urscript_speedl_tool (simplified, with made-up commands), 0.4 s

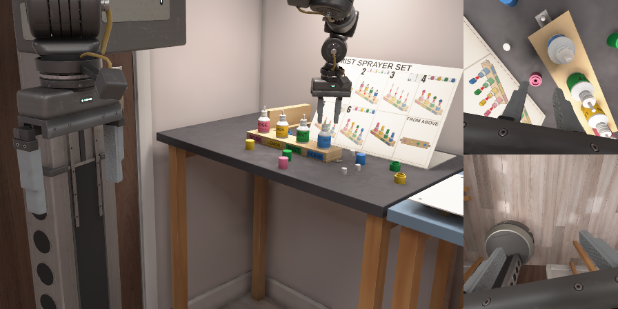R -180 217 572, 0 100 0, -52 0 -86, 110. L 293 344 1498, -1 100 7, -100 -1 1, 37. Base. Camera 447, 0 29 96, 100 -1 0

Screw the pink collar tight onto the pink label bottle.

right: speedl(in_tool([0.000, 0.000, 0.000, 0.00, 0.00, 0.00]), a=5)
right: rq_move(0)
left: speedl(in_tool([-0.040, -0.005, 0.115, 0.04, 0.13, 0.79]), a=5)
left: rq_move(154)
set_base([0.000, 0.000, 0.000])
